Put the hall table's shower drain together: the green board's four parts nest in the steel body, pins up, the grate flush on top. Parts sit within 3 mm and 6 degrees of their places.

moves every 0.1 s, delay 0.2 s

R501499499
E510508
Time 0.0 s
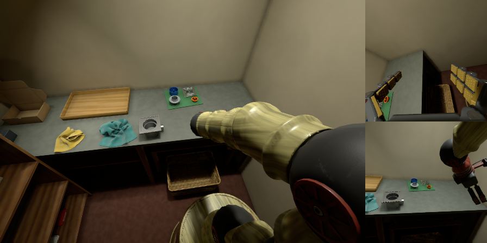C551 R564650357567564538514539409132e540534257 E477550

E533528
E558549
E571560
E560551
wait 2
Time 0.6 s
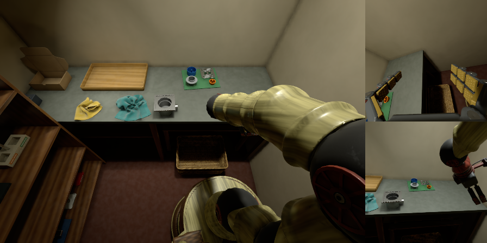C559 R585647346573564526498539408132e544531252 E486559

hold
hold
hold
hold
hold
B502503500
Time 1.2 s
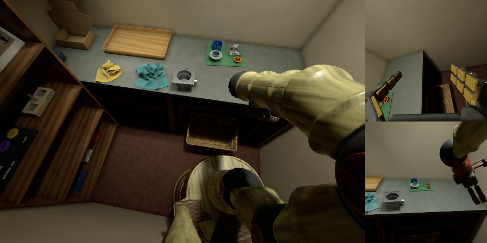C566 R600645336575564516486539409132e547529248 E494565

B509510500
B517521500
B526531500
B533540499
B540547499
B543551499
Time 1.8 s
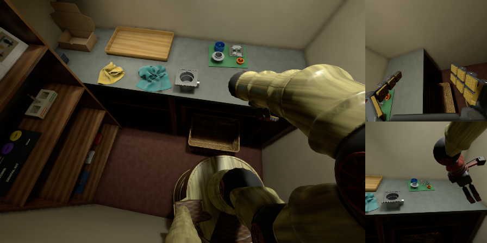C566 R599645337575564516486539409132e545530250 E494565

B544553500
B543552500
B541548499
B536542499
B529534499
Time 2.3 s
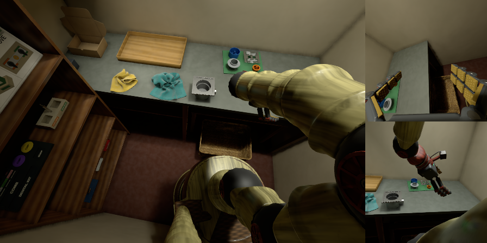C566 R600645336575564516486539409132e547529248 E494565

B521525500
B512514500
B505507498
B503507490
B506514479
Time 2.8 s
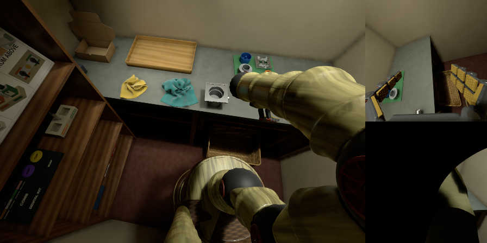C566 R601644335576564516486539409132e549529246 E494565

B510522467
B514530455
B518536445
B522542436
B525547429
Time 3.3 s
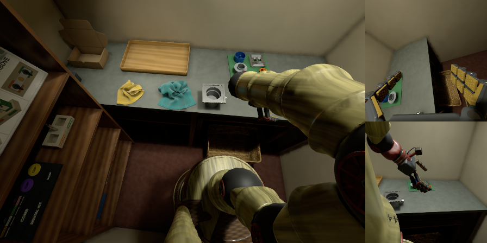C566 R599645336575564516486539409132e546530249 E494565

B527551422
B529554418
B530556415
B531557414
B531556414
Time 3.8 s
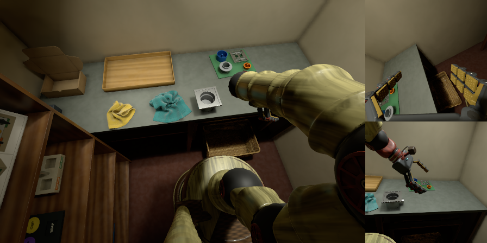C566 R600645336575564516486539409132e547529249 E494565

B530555416
B528552420
B525549426
B523544434
B520538442
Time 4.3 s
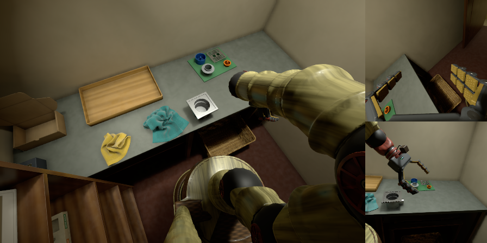C566 R600645336575564516486539409132e548529248 E494565

B516532452
B512525463
B508517474
B505509486
hold
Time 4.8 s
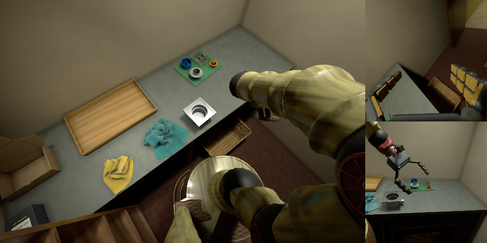C566 R601645336575564516486539409132e548529248 E494565

hold
hold
hold
hold
B504501500
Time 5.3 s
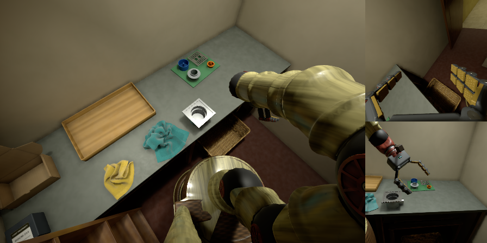C566 R600645336575564516486539409132e547529248 E494565

B512504500
B522508500
B528510500
B526510500
B517507500
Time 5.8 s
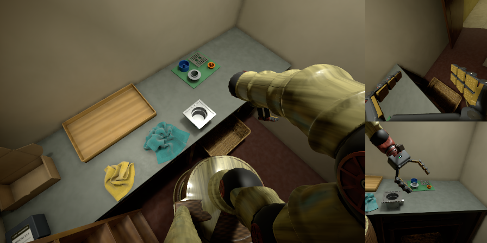C566 R600645337575564516486540409132e546530250 E494565

hold
hold
hold
hold
hold
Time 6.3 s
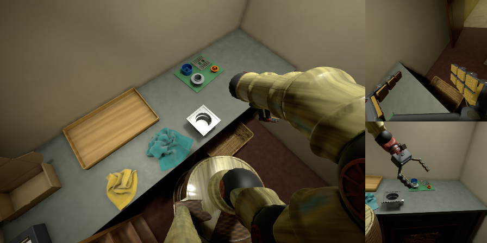C566 R600644335575564516486539409132e548529246 E494565

hold
hold
hold
hold
hold
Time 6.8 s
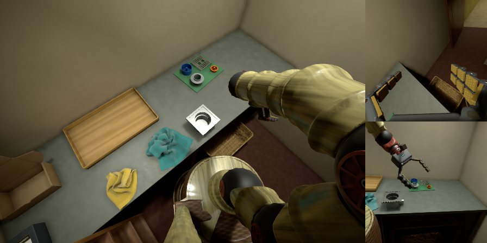C566 R600645336575564516486539409132e547529248 E494565

R495502508500500500460
R488506517500500500460
R479511529499499500460
R472514537498497500500
R468516543498494499500
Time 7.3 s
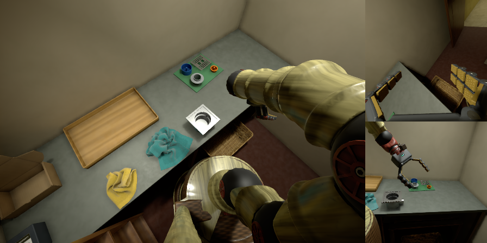C566 R598646340575564516486539409132e547530253 E494565

R467516545498492499460
R467516545499489499460
R467516545499487499460
R467516545500486499460
R467516546500485499460
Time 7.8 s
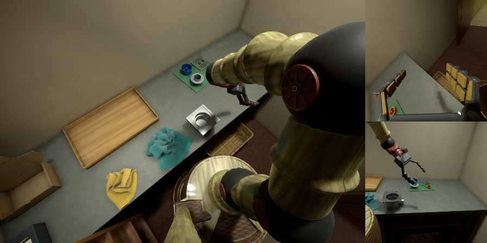C566 R583654360575563520495536407109e543533275 E494565

R467516546501484499460
R467517546502483498460
R467516545502484498460
R467516545501485498460
R466516546499486498500
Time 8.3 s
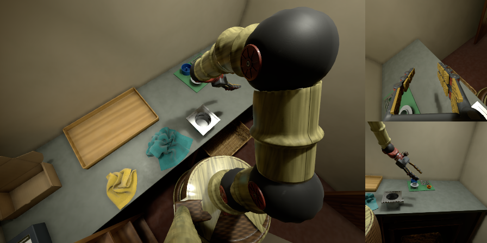C566 R566663383570560538519535408063e536540291 E494565

R467516546496486498500
R468515545492487502500
R470514542488488506500
R473513538486489509500
R475512534486489510500
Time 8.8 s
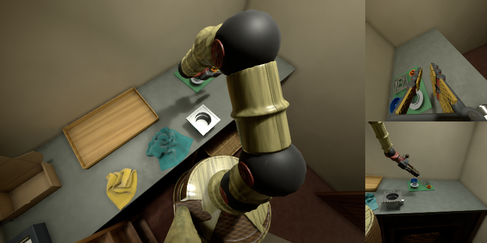C566 R550672406562561549540529413023e529549306 E494565

R477511532486490510500
R477509532485490511500
R477510532485490511500
R478510531486490511500
R479512530486490511500
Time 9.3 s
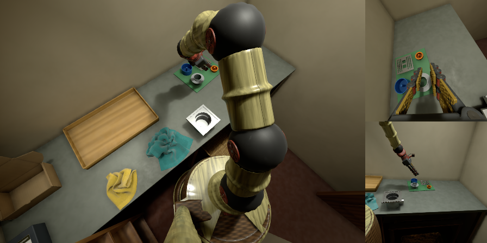C566 R536679423543581540551515415023e528554319 E494565

R479511530486490511500
R479512529486490512500
R479514529486491512500
R478516529486492512500
R479518529487493512500
